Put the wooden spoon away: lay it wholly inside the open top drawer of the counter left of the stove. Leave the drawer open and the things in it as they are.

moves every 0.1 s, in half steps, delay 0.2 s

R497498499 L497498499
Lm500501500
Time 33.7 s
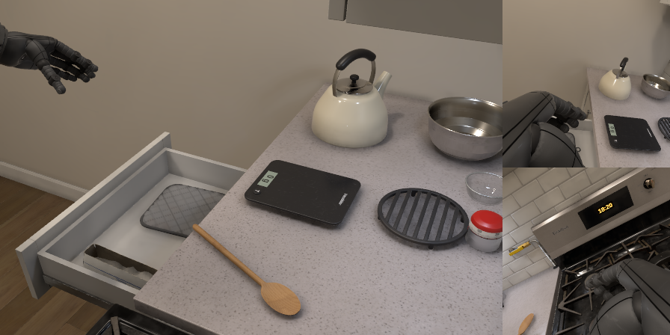C534 R404606348566539564566511426081t513490603i518589604m503590605r489590602l476588586e328579271 L430582439574563477479490403081t513510603i518411604m503411605r489410602l476412586e353534486

Li498500500m500516499r500509501l500502501
Li497500500m500537488r500536496l502520506
Li496500500m501547468r502554473l505545497
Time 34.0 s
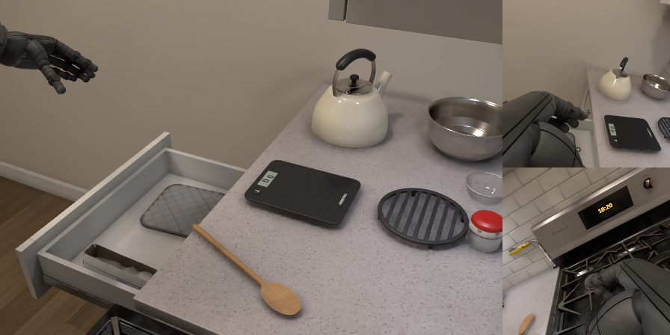C534 R404606348566539564566511426081t513490603i518589604m503590605r489590602l476588586e328579271 L430581439574563477479490403081t513510603i518411604m503411605r489410602l476412586e353534486

Li497500500m502536463r502544457l506552473
Lm501516473r502521462l504533460
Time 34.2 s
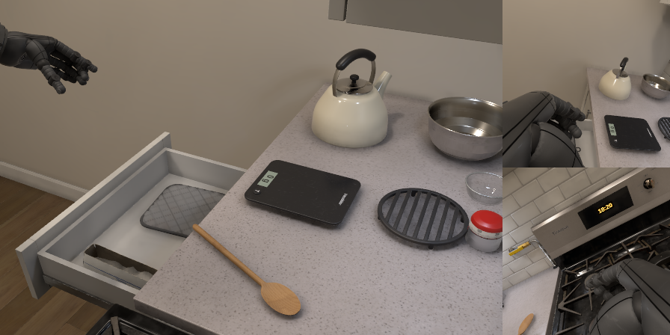C534 R404606348566539564566511426081t513490603i518589604m503590605r489590602l476588586e328579271 L430581439574563477479490403073t513510603i516411604m503438599r489434602l477424590e353534486

Li499500500m501504488l501511468
Lm500501494l500500488
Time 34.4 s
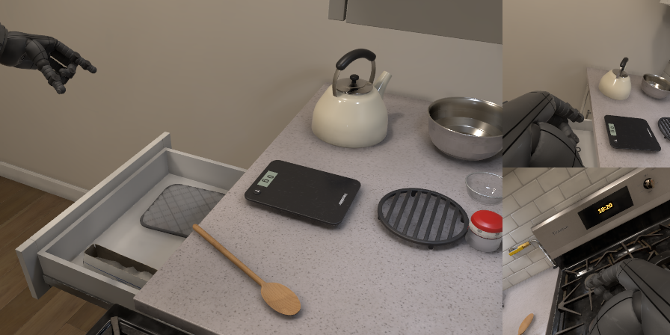C534 R404606348566539564566511426081t513490603i518589604m503590605r489590602l476588586e328579271 L430581439574563477479490403061t513510603i513411604m505463569r491467564l482468565e353534486

Lm500500496r500499495l500499496
L498504501491498501500t500494501i500506501e498500501
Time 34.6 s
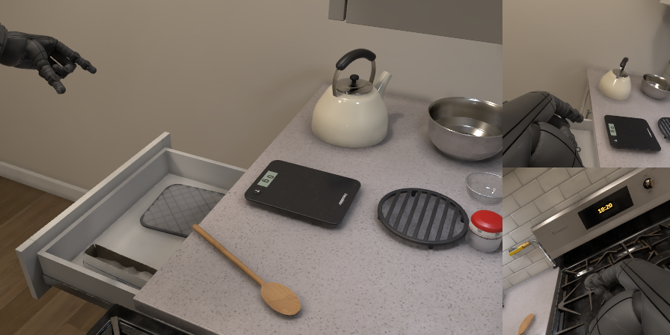C534 R404606348566539564566511426081t513490603i518589604m503590605r489590602l476588586e328579271 L430581439574563477479490403061t513511603i513411604m505463566r491467559l482468553e353534486

L500512500477494505500t500491500i500511498e492500503
L503522498457490510500t500488495i500511495e495514515
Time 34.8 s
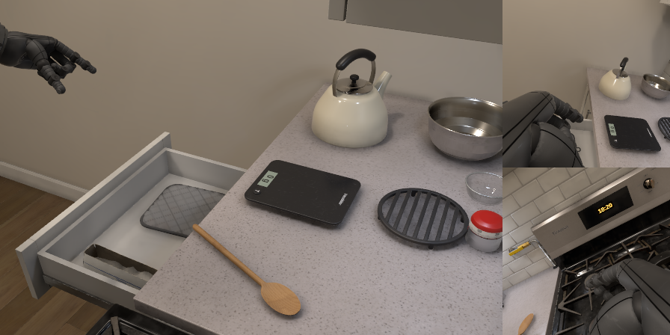C534 R404606348566539564566511426081t513490603i518589604m503590605r489590602l476588586e328579271 L430581439574563477479489403061t513510603i513411604m505463563r491466557l482467551e353534486

L506530494440486513500t500487488i500511488e507534531
L509532488428482516500t500489488i500511489e507536534
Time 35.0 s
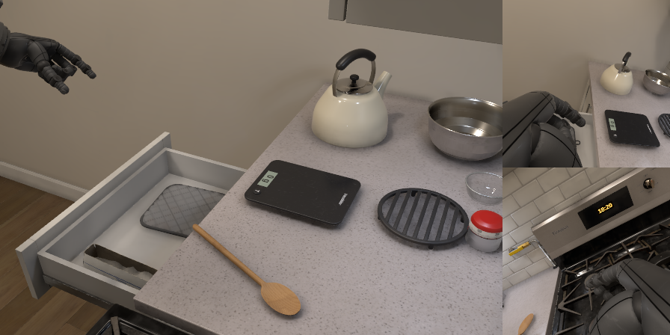C534 R404606348566539564566511426081t513490603i518589604m503590605r489590602l476588586e328579271 L430583439573562472482477404046t513501603i513422603m505463563r491466555l482467550e352535487

L511530484420478519500t500489491i500510492e506538532
R498500501 L512526478417478521500t500496499i500501500e510546536
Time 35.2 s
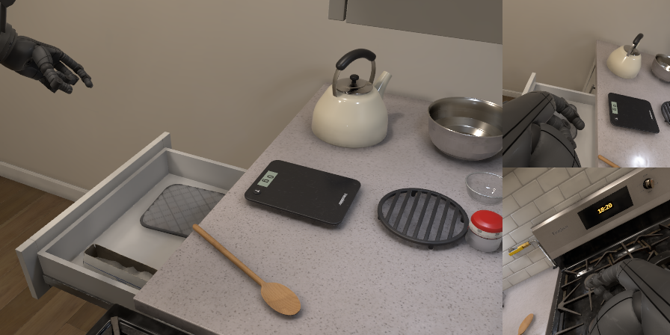C534 R404606348566539564566511426081t513490603i518589604m503590605r489590602l476588586e328579271 L431586437572558462489456411034t513493595i513430594m505463563r491466555l482467550e353538491

L512520474417476521500t500491498i501508497m500500498r500500498l501500498e519560542
L515512472417476521500t500500499i500504499m501500500r500501500l501500500e524566542
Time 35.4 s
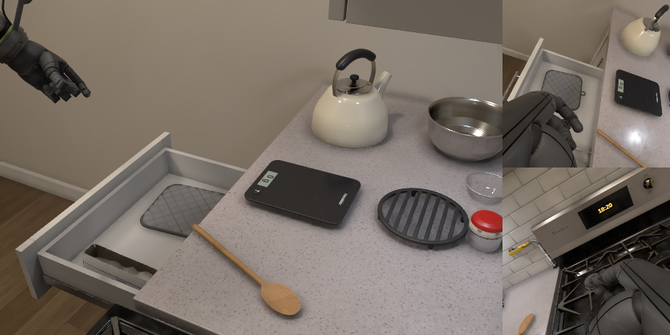C534 R404606348566539564566511426081t513490603i518589604m503590605r489590602l476588586e328579271 L432588436572554456496440420028t513489592i513434592m505463563r491466555l482467550e353540492

L517508471417474521500t500499498i500501499r500500501
L519502470418474523500t500498499i500503500m500500501r500500501
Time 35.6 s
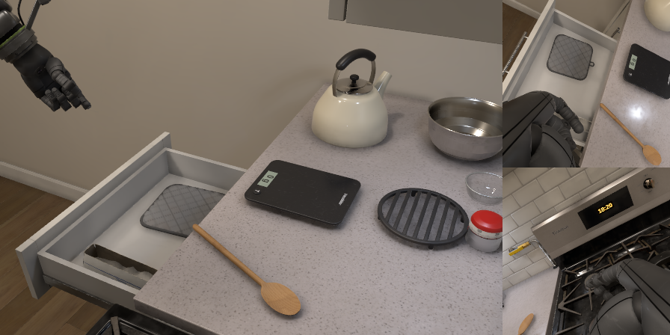C534 R404606348566539564566511426081t513490603i518589604m503590605r489590602l476588586e328579271 L434590433572546448506421439023t513485592i513437591m505463562r491466554l482467549e355545495

L522496470419472524500t501489497i502511496m500500498r500499498l500500498
L524492471419472524500t500499500i500502500m499500500r501500500l500501500
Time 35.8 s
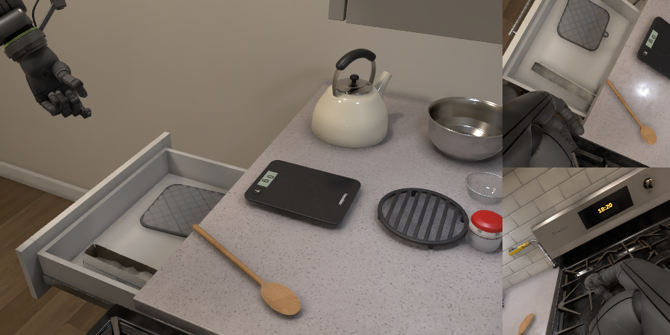C534 R404606348566539564566511426081t513490603i518589604m503590605r489590602l476588586e328579271 L436590430574536443516409462023t513486591i513437591m506463562r492466555l482467550e357551499

L528488473421472525500i499497501r500500501
L530484477420472526500t500504501m500500501r500500501l500500501
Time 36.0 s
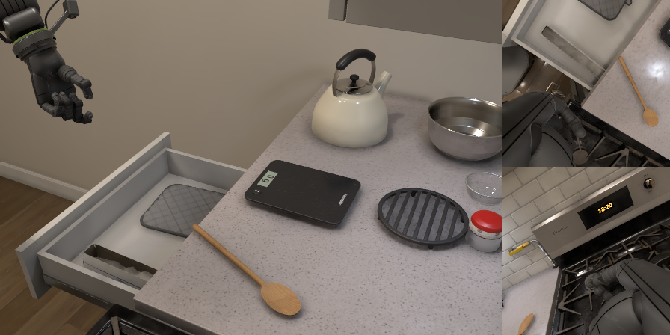C534 R404606348566539564566511426081t513490603i518589604m503590605r489590602l476588586e328579271 L439590427577526442527404494013t513479589i515444589m505463561r492466554l482467549e360559502

L534482479421472528500
L538480481422470529500i500499500
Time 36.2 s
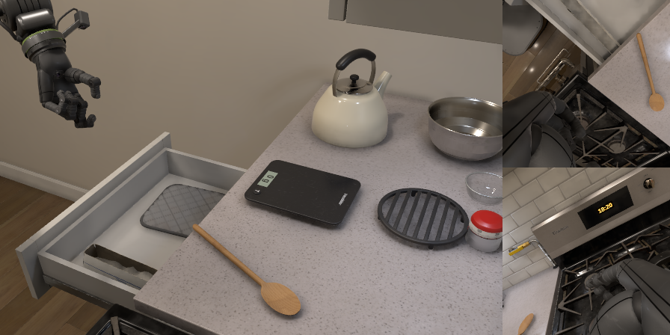C534 R404606348566539564566511426081t513490603i518589604m503590605r489590602l476588586e328579271 L441588425580520443533407513019t513483590i514440591m505463562r492466555l482468550e361561503

L541478486423470531500
L545480489422470534500
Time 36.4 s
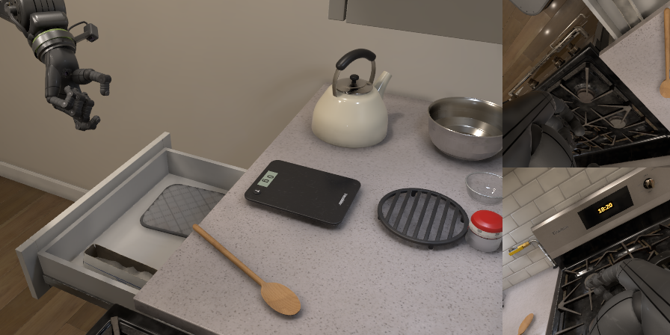C534 R404606348566539564566511426081t513490603i518589604m503590605r489590602l476588586e328579271 L445587424583513446539416539020t513483590i514438591m505463562r492466555l482467550e362566504

L548482494423470536500
L552484496424470537500
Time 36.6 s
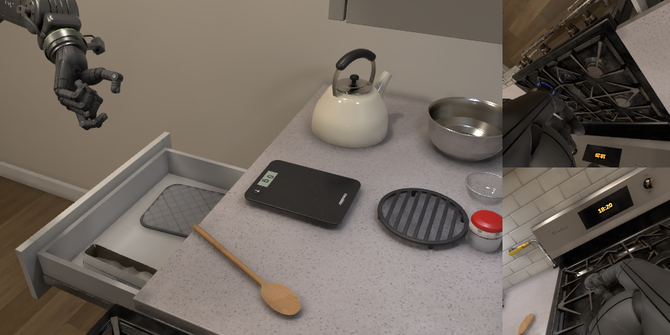C534 R404606348566539564566511426081t513490603i518589604m503590605r489590602l476588586e328579271 L450584423588509453542438566020t513483590i514438591m505463562r492466555l482467550e365571505

L554486500427470538500
L558492502428470540500
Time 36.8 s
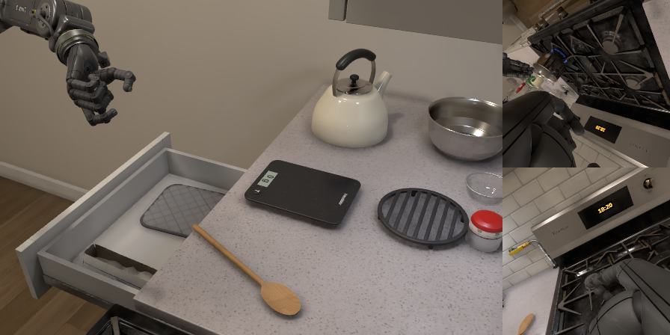C534 R404606348566539564566511426081t513490603i518589604m503590605r489590602l476588586e328579271 L454583422590509457542455579020t513483590i514438591m505463562r492466555l482467550e366573505

L559498504427470542500
L561502504427470542500
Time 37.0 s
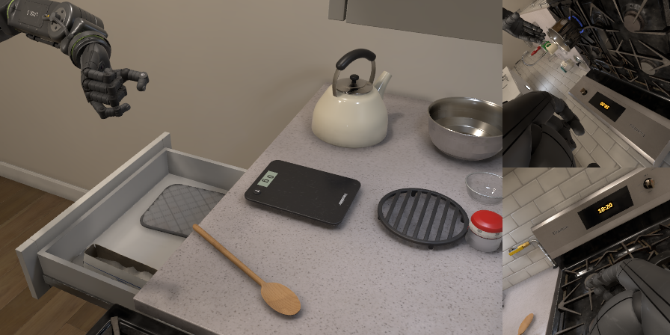C534 R404606348566539564566511426081t513490603i518589604m503590605r489590602l476588586e328579271 L459582423592512463538479590020t513483590i514438591m505463562r492466555l482467550e369576505

L563508506429470544500
L565516507431470545500
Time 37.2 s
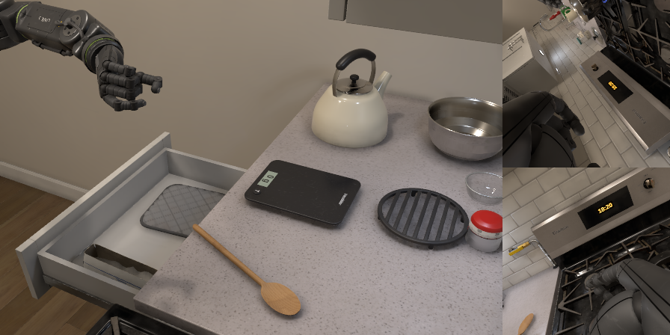C534 R404606348566539564566511426081t513490603i518589604m503590605r489590602l476588586e328579271 L466583423594518470529511595020t513483590i514438591m505463562r492466555l482467550e374581504

L565524507433470548500
L566532504434468550500
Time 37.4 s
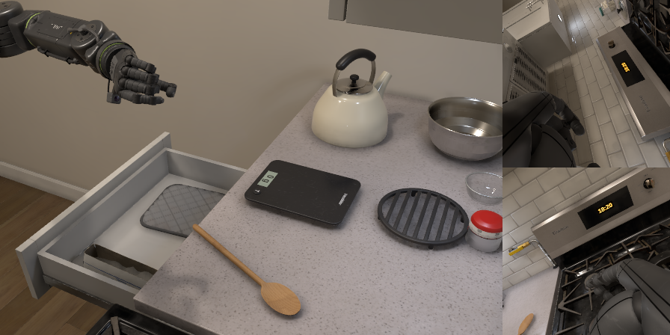C534 R404606348566539564566511426081t513490603i518589604m503590605r489590602l476588586e328579271 L472584424593526473517535592020t513483590i514438591m505463562r492466555l482467550e377584502

L566538504436468552500
L564546501437468553500
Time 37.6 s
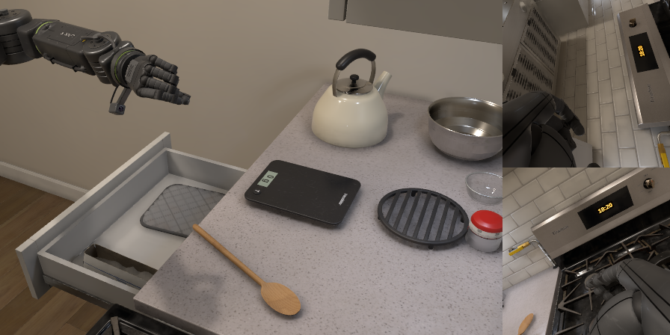C534 R404606348566539564566511426081t513490603i518589604m503590605r489590602l476588586e328579271 L479587425591535476501555584020t513483590i514438591m505463562r492466555l482467550e381587500

L563554499437466553500
L560562494440464556500
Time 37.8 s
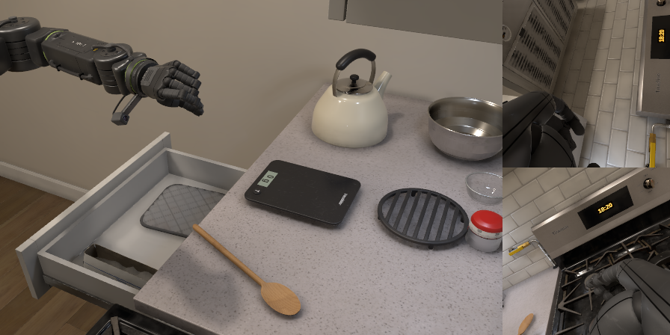C534 R404606348566539564566511426081t513490603i518589604m503590605r489590602l476588586e328579271 L485592425586545476483569571020t513483590i514438591m505463562r492466555l482467550e385590498

L558568490443462556500
L550576486444462558500
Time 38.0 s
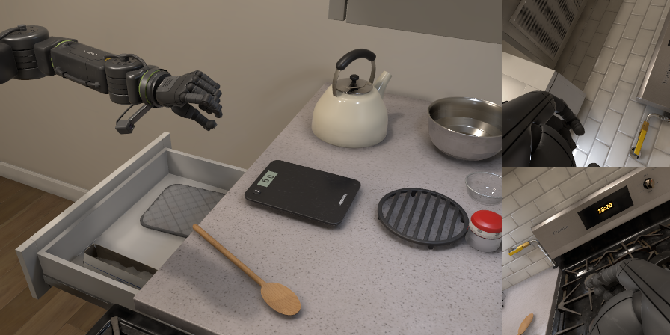C534 R404606348566539564566511426081t513490603i518589604m503590605r489590602l476588586e328579271 L490598425580555475464576554020t513483590i514438591m505463562r492466555l482467550e389594495

L545584482447460559500
L537594480450456559500
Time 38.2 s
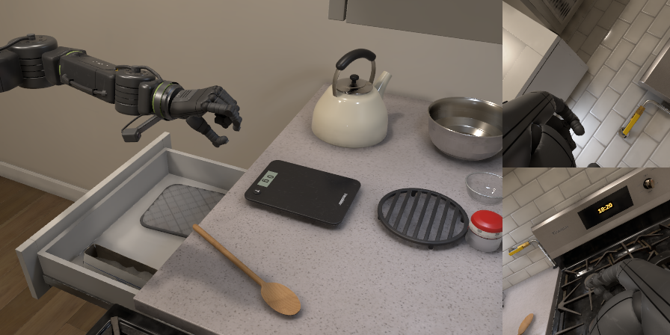C534 R404606348566539564566511426081t513490603i518589604m503590605r489590602l476588586e328579271 L494603425574562474450577540020t513483590i514438591m505463562r492466555l482467550e391596493

L531604478454454559500
L521614477458450561500
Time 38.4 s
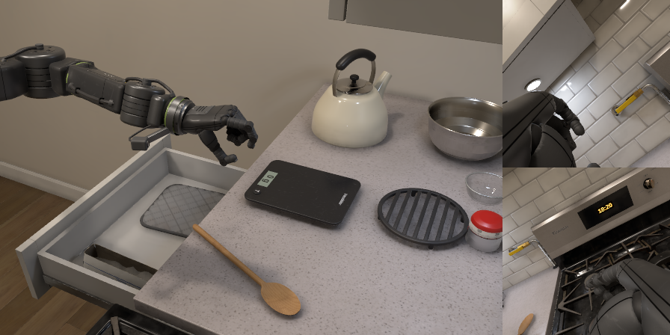C534 R404606348566539564566511426081t513490603i518589604m503590605r489590602l476588586e328579271 L499613422562572471428568515020t513483590i514438591m505463562r492466555l482467550e397601487

L513622475462446561500e541546430
L503630475467442560500e538548425
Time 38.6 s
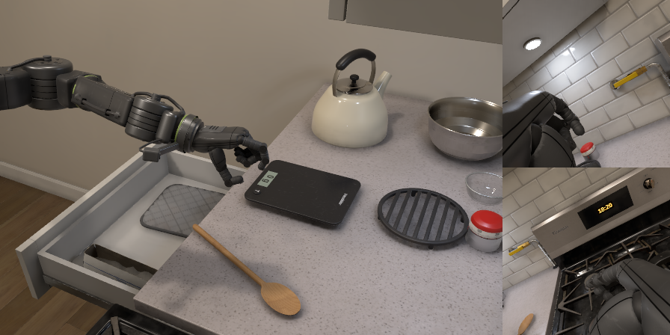C534 R404606348566539564566511426081t513490603i518589604m503590605r489590602l476588586e328579271 L501621421555578469418558500020t513483590i514438591m505463562r492466555l482467550e398604484

L495636477472438557500e535548420
L487632482479438553500e531546420
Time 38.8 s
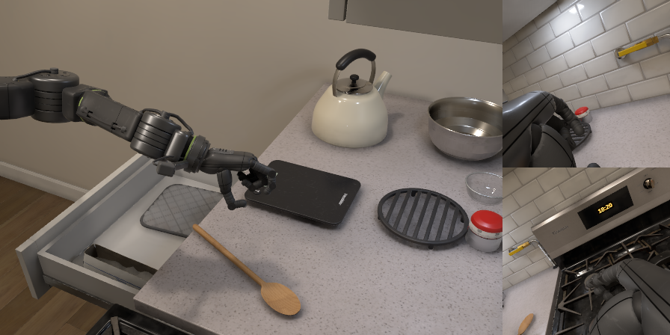C534 R404606348566539564566511426081t513490603i518589604m503590605r489590602l476588586e328579271 L502633419544584468411540480020t513483590i514438591m505463562r492466555l482467550e402608479

L480620487486442546500e525538423
L479596492493454535500e519526439
